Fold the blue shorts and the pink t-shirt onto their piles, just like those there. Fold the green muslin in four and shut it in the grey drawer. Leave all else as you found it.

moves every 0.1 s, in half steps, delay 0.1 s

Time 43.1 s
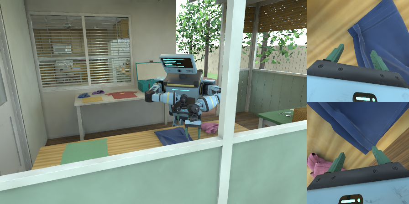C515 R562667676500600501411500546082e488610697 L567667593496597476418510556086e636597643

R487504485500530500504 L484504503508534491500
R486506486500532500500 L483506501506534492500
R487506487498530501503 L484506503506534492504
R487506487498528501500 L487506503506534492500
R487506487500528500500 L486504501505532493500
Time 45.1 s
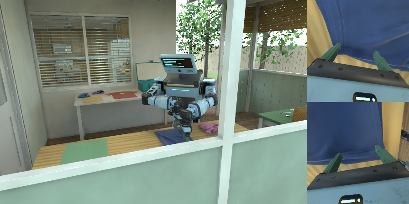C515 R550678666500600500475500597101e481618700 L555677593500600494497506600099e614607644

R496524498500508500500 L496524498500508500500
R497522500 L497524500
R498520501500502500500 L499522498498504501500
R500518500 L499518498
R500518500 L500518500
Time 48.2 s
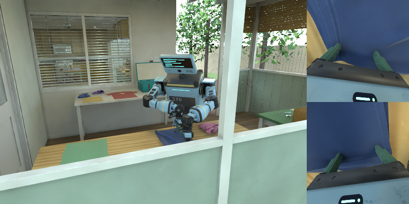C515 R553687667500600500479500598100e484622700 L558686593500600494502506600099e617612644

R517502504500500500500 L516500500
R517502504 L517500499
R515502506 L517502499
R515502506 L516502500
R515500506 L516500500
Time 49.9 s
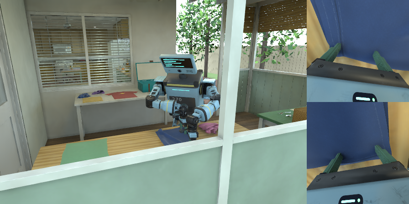C515 R561687670500600500479500598099e490623698 L566686593500600494502506600099e625610643

R507502505 L500492500
R508500506 L502488499
R509500508 L502484499
R509502508 L499482498
R508500506 L497478500500500500497
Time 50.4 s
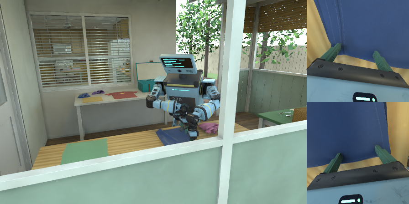C515 R563687671500600500479500598100e492624698 L567683592500600494502506600099e626608643

R507492505 L497472503
R504480502 L497464505
R503468500 L493454511
R503458500 L491448515500500500494e503466497
R501456502 L490452516
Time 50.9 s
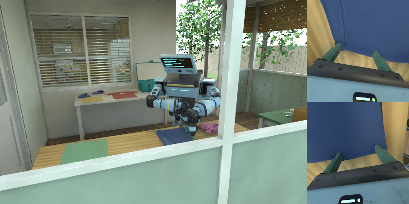C515 R564680672500600500479500598100e492621697 L565672595500600494502506600090e627602642

R499456498500500500496 L488458517500500500497
R493462495500502500500e490476498 L487466519
R485466491500504497492e483476501 L482472520501502502497
R472468484499508496500 L478474523503506503500
R460468476501512494495 L473476527504508505496
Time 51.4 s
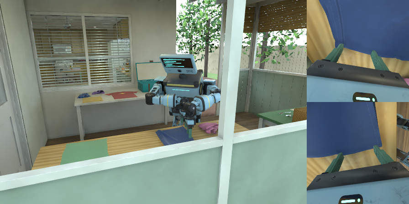C515 R561670670502600499482501598092e488615697 L561662600499600494504506600084e628597642

R446470469501516494500 L471478531505510506500
R438470463499520493496 L470478533504512507497
R431468461500522490500 L467478535505514509500
R426468457500522490495 L464478535505514509497e496492501
R419470452500524490500 L465480536505516509500e496490501
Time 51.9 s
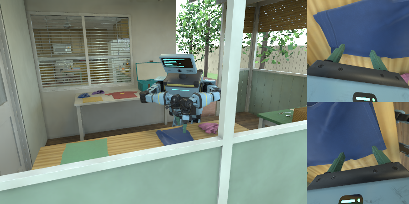C515 R544661660510600498501502600078e474612703 L552656609491600499515503599074e627595643

R419472452500524490496 L465482536503516510496e494496499
R418472451498526491500 L464482535505516512500e496496501
R421474451498524491495 L465484534506516511497
R425478453500522490500 L470486533505516509500
R429480457500522490496 L471488531505514509497
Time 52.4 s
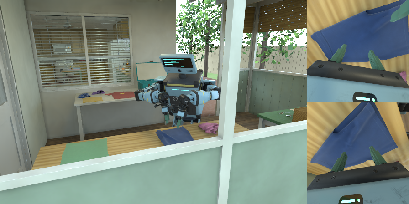C515 R522653647519598494524501597069e464610710 L543651619482598505530501595067e626594643

R436480462498520491500e480488514 L473488527505512509500
R444482466498518494495 L475490523504510507496
R454486473499514496500 L481492518502508506500
R468490480499510496500 L486492514503508503500
R483494488 L494496508501504502500
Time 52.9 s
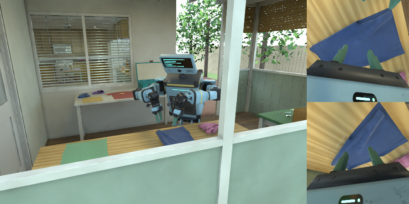C515 R507649639524597490539500592060e460608712 L537649625477597510539500592060e624595643

hold
hold
hold
R500500500 L500500500
B501498503
B504494507
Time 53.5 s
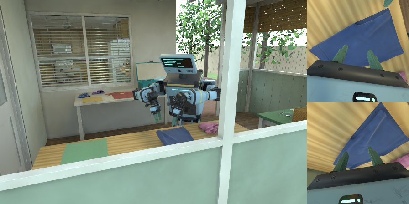C515 R507648638524597490539500592060e460608712 L536649625476597510539500592060e624595643

B507491513
B509487518
B511483523
B513480527
B516477532
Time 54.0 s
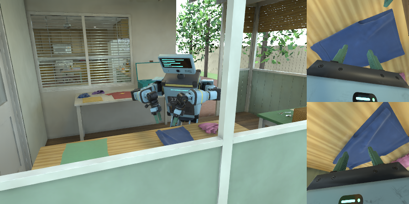C515 R507648632524597491533500594060e455608701 L538648621476597508533500594060e623595645

B519474536
B520472539
B522470542
B523468545
B524466547
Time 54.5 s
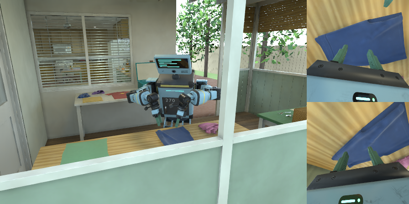C515 R509648618525597495518500598060e448608678 L541648612475597505518500598060e623595648

B525465549
B526464551
B527463551
B527463550
B527463551
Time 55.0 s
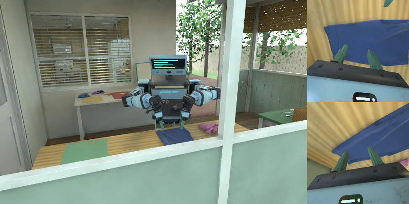C515 R515648601526597500499500600060e443608647 L548648601474597500499500600060e620595652

B525465550
B524466548
B524467546
B523468544
B521471541
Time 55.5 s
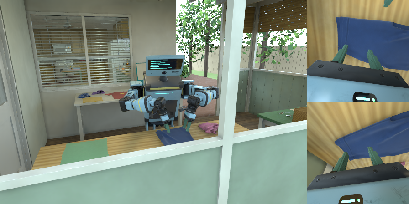C515 R524648586525597505481500598060e444608619 L556648592475597495481500598060e618595656

B519473538
B517476534
B515479530
B512482525
B510485520
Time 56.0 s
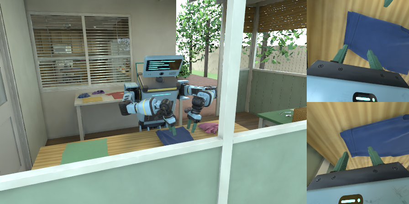C515 R532648576525597508468500595060e449608599 L563649586476597492468500595060e616595658

B508488515
B505492510
B502497505
hold
hold
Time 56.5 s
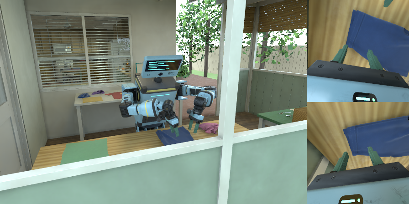C515 R534648573524597509464500593060e450608594 L565649585476597491464500593060e615595658

hold
hold
R502514496 L502514496
R503528495503500500503 L504528492503500500503
R505540491504500502500 L504540489504500502500
